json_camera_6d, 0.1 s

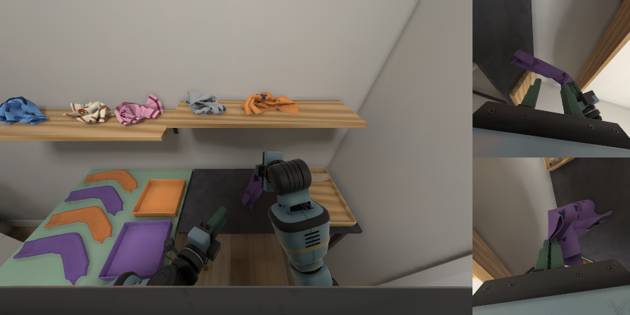R 93 36 555, -11 -3 99, -3 100 3, 3. L -44 180 481, 45 -45 77, 7 -84 -53, 40. Base. Head 0 42. Camera 679, 0 -74 -67
{"right": {"position": [0.093, 0.036, 0.555], "rotation": [0.994, 0.026, 0.109, -0.029, 0.999, 0.029], "gripper": 0.003}, "left": {"position": [-0.044, 0.180, 0.481], "rotation": [-0.889, -0.297, 0.349, 0.072, -0.843, -0.534], "gripper": 0.040}, "base": [0.000, 0.000, 0.000], "head": [0.001, 0.733]}

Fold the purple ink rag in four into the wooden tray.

{"right": {"position": [0.096, 0.035, 0.552], "rotation": [0.996, 0.037, 0.085, -0.040, 0.999, 0.030], "gripper": 0.004}, "left": {"position": [-0.039, 0.185, 0.492], "rotation": [-0.888, -0.381, 0.258, 0.172, -0.795, -0.582], "gripper": 0.040}, "base": [0.000, 0.000, 0.000], "head": [0.001, 0.733]}
